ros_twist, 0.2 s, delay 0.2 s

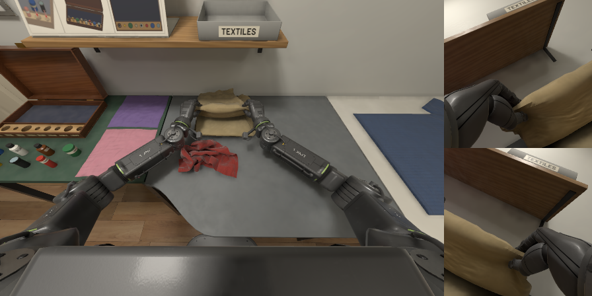R 654 -100 103, 78 35 -52, 56 0 83, 3, tips 14 30 105, 18 46 107, 8 46 107, -10 37 101, -24 40 92. L 655 101 103, 78 -34 -52, -55 0 -83, 3, tips 14 -29 104, 19 -45 106, 7 -44 106, -11 -40 102, -23 -40 92. Base. Head 0 54. Camera 127 0 534, 58 0 -82, 0 -100 0

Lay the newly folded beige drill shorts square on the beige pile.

right_twist: {linear: {x: -0.049, y: -0.001, z: -0.053}, angular: {x: 0.00, y: 0.18, z: 0.00}}
right_gripper: {position: 0.000}
right_thumb: {thumb_x: 0.000, thumb_y: 0.000, thumb_z: 0.000}
right_index: {index_x: 0.000, index_y: 0.000, index_z: 0.000}
right_middle: {middle_x: 0.000, middle_y: 0.000, middle_z: 0.000}
right_ring: {ring_x: 0.000, ring_y: 0.000, ring_z: 0.000}
right_little: {little_x: 0.000, little_y: 0.000, little_z: 0.000}
left_twist: {linear: {x: -0.048, y: 0.000, z: -0.054}, angular: {x: 0.00, y: 0.18, z: 0.00}}
left_gripper: {position: 0.000}
left_thumb: {thumb_x: 0.000, thumb_y: 0.000, thumb_z: 0.000}
left_index: {index_x: 0.000, index_y: 0.000, index_z: 0.000}
left_middle: {middle_x: 0.000, middle_y: 0.000, middle_z: 0.000}
left_ring: {ring_x: 0.000, ring_y: 0.000, ring_z: 0.000}
left_little: {little_x: 0.000, little_y: 0.000, little_z: 0.000}
cmd_vel: {linear: {x: 0.000, y: 0.000}, angular: {z: 0.00}}
head: {pan: 0.00, tilt: 0.00}
